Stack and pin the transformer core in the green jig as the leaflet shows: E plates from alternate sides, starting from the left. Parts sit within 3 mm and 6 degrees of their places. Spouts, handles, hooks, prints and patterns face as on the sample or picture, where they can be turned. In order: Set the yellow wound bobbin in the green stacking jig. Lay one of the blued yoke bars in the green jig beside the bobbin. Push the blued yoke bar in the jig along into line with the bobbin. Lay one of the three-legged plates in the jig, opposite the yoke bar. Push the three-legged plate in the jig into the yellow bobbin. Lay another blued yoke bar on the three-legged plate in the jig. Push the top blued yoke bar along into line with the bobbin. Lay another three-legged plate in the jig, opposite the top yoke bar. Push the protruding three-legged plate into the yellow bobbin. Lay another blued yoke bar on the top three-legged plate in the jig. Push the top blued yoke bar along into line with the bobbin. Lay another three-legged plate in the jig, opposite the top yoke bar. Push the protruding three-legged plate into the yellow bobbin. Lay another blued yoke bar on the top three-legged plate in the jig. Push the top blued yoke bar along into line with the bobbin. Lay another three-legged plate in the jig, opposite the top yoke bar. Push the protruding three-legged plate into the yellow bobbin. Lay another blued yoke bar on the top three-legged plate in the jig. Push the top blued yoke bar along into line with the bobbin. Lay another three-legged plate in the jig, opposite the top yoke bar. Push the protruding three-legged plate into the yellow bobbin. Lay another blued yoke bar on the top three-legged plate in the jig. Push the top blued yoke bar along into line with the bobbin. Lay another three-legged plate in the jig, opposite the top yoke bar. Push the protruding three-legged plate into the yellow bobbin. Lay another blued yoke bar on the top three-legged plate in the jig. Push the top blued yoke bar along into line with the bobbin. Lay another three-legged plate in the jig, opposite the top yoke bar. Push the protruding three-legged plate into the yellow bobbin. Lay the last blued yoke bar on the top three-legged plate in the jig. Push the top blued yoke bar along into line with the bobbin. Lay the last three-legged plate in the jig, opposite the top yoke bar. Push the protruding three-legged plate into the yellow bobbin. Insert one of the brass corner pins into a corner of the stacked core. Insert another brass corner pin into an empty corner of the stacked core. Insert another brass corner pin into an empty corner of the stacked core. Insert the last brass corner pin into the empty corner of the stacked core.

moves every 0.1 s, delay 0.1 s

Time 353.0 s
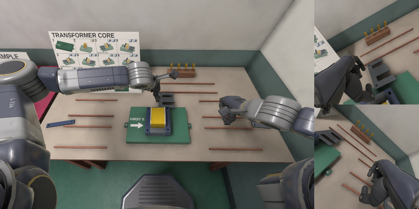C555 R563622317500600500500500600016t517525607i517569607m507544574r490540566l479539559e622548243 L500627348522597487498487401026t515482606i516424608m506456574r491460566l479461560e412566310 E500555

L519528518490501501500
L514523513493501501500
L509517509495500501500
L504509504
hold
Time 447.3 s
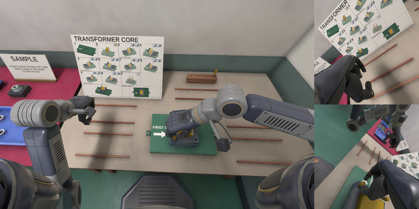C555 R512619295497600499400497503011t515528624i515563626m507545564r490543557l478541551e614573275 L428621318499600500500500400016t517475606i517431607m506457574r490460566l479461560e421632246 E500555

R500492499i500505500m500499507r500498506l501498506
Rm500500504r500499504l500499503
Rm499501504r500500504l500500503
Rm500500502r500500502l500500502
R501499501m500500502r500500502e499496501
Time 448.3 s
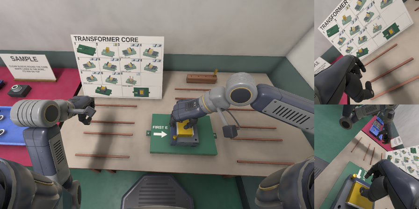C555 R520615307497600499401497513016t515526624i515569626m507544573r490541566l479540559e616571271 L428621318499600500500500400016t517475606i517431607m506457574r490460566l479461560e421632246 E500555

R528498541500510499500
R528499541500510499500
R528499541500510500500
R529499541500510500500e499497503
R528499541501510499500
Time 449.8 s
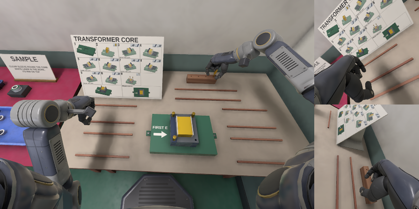C555 R567616376498600500423498564016t515526624i515569626m507544574r490540566l479540559e607570286 L428621318499600500500500400016t517475606i517431607m506457574r490460566l479461560e421632246 E500555

R525504536501509500500
R522505532501508499500
R517505525501506499500
R512505517500504499500
R506503508500503499500
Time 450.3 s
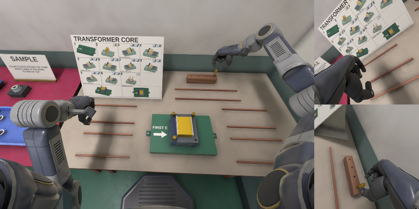C555 R578619392498600500432498573016t515526624i515569626m507544574r490540566l479540559e597569298 L428621318499600500500500400016t517475606i517431607m506457574r490460566l479461560e422632246 E500555

hold
hold
hold
hold
R499508500
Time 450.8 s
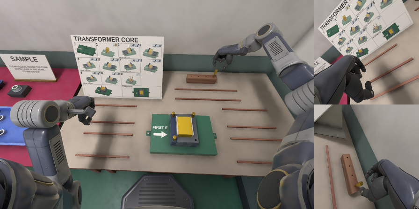C555 R578620392498600500433499574016t515526624i515569626m507544574r490540566l479540559e597569298 L428621318499600500500500400016t517475606i517431607m506457574r490460566l479461560e422632246 E500555

R499515500500499501500e494504505
R499517499
R499514499
R499508499
hold
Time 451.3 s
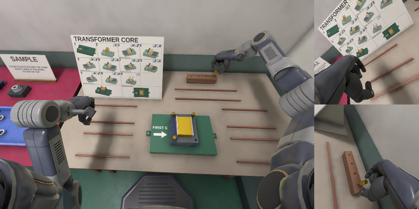C555 R578627393497600500432498573016t515526624i515569626m507544574r490540566l479540559e595572299 L428622318499600500500500400016t517475606i517431607m506457574r490460566l479461560e422632246 E500555

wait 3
Rt500503501i500494500
hold
Rt500504500i500494500
Rt500505500i501494500
Rt500505500i501494500
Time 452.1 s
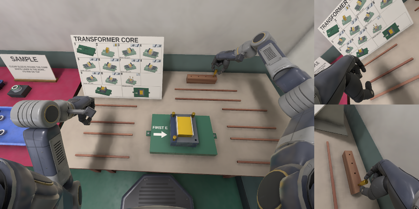C555 R578627393497600500432498573009t515529625i515562626m507544574r490540566l479540559e595572299 L428622318499600500500500400016t517475606i517431607m506457574r490460566l479461560e422632246 E500555

Rt500505500i501494500
Rt500505500i500498500
Rt500503499i500495498
Rt500508497i501490496m500500498r500500498l500500499
Rt501513495i503485494m500500497r500500497l500500497
Rt501515495i503484494m500500497r500500497
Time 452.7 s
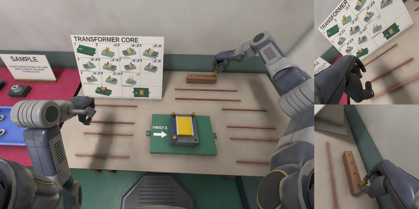C555 R578627393497600500432498573002t515534624i516558626m507544573r490540565l479540559e595572299 L428622318499600500500500400016t517475606i517431607m506457574r490460566l479461560e422632246 E500555

Rm500500497r500500497l501500497
Rm500500497r500500497
Rm500500497r500500497l501501498
R500498498m500500497r500500497l500500498
R500496498
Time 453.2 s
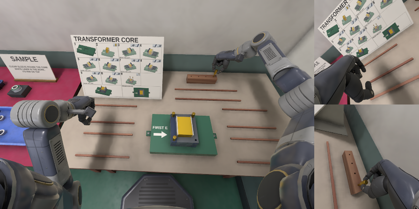C555 R578627393497600500432498573002t515534624i517557625m507544568r490540561l479540555e595572299 L428622317499600500500500400016t517475606i517431607m506457574r490460566l479461560e422632246 E500555

R500493498t503514496m500500497r500501497l500500498
R500490498
R500488498m500500497l500501498
R499485499
R499484499t502514495m500501498r499501499l500501499
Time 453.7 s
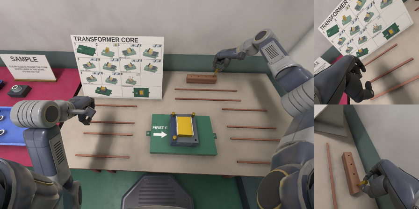C555 R578623392497600500432498573002t515534624i517557625m507544564r490541557l479541552e596570298 L428622317499600500500500400016t517475606i517431607m506457574r490460566l479461560e422632246 E500555

R499483499
R499484499
R499485498r500502499
R499489498
R500494499
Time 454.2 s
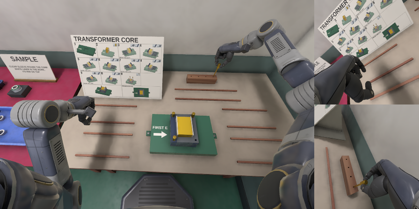C555 R578615392497600500432498573002t516534624i517557625m507545563r490542556l478541551e596567298 L428622318499600500500500400016t517475606i517431607m506457574r490460566l479461560e422632246 E500555

hold
hold
hold
R494495488500499499500
R489490476500497499500e521496480
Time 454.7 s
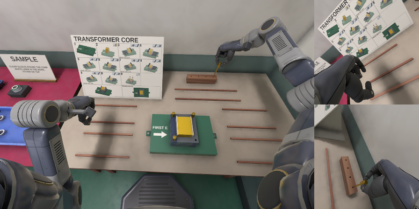C555 R577614391498600500432499573002t516534624i517557625m507545563r490543556l478541551e598567297 L428622317499600500500500400016t517475606i517431607m506457574r490460566l479461560e422632245 E500555

R484488464500495500500e526497474
R480488456500494500500e526500470
R477489452500493500500e524499469
R476489451500492501500e520499471
R476489451499492501500e517497472
